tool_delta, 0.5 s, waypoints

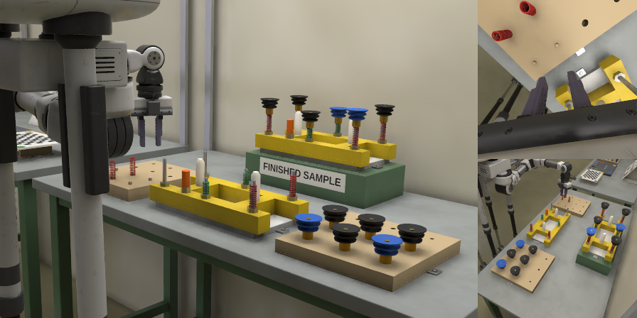R -231 292 1582, 1 100 0, 92 -1 39, 32. Base. Camera 407, 0 21 98, 100 -2 0

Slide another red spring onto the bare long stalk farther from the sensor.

R599476530500501501500 B500500500
